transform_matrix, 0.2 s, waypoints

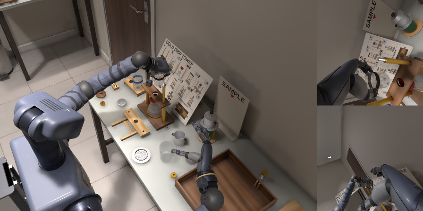R 469 -98 417, -24 97 -5, 87 24 43, 96, tips 15 -12 123, 21 106 124, 4 106 125, -13 107 122, -28 104 102. L 648 373 277, 14 47 -87, -96 27 -1, 45, tips 15 -16 124, 24 -76 125, 6 -75 125, -10 -43 56, -22 -42 51. Base. Camera 70 -591 1251, 35 59 -73, 86 -51 0
right matrix: -0.429 0.872 -0.237 0.469 -0.055 0.237 0.970 -0.098 0.902 0.429 -0.054 0.417; gripper: 0.096; thumb: 0.015 -0.012 0.123; index: 0.021 0.106 0.124; middle: 0.004 0.106 0.125; ring: -0.013 0.107 0.122; little: -0.028 0.104 0.102
left matrix: -0.234 -0.961 0.144 0.648 -0.836 0.275 0.475 0.373 -0.496 -0.009 -0.868 0.277; gripper: 0.045; thumb: 0.015 -0.016 0.124; index: 0.024 -0.076 0.125; middle: 0.006 -0.075 0.125; ring: -0.010 -0.043 0.056; little: -0.022 -0.042 0.051
base: 0.000 0.000 0.000

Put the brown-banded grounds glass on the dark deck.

right matrix: -0.429 0.872 -0.237 0.469 -0.054 0.237 0.970 -0.098 0.902 0.429 -0.054 0.417
left matrix: -0.254 -0.956 0.148 0.623 -0.834 0.294 0.467 0.365 -0.490 -0.005 -0.872 0.263; gripper: 0.030; thumb: 0.017 -0.038 0.120; index: 0.023 -0.065 0.123; middle: 0.006 -0.065 0.122
